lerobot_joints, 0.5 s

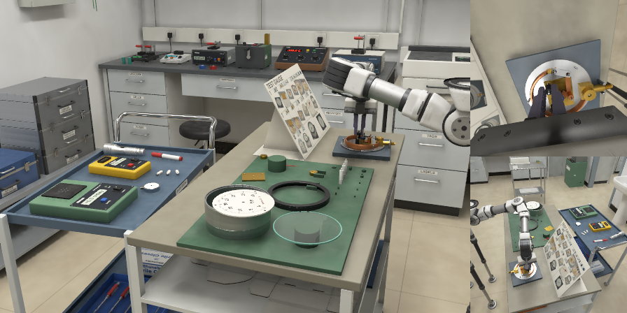R joints 6 106 99 95 75 80 -13, 563 -430 64, 0 0 -100, -100 -8 0, 12. Torso joints 616. Base. Camera 341 1399 632, 34 -87 -35, -93 -36 -2
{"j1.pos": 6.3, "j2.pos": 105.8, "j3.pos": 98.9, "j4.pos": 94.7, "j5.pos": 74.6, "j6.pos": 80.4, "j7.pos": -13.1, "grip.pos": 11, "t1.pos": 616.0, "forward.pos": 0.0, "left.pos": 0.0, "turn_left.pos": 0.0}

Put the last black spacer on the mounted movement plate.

{"j1.pos": 6.4, "j2.pos": 105.1, "j3.pos": 99.6, "j4.pos": 94.9, "j5.pos": 75.4, "j6.pos": 79.6, "j7.pos": -13.3, "grip.pos": 25, "t1.pos": 615.9, "forward.pos": 0.0, "left.pos": 0.0, "turn_left.pos": 0.0}
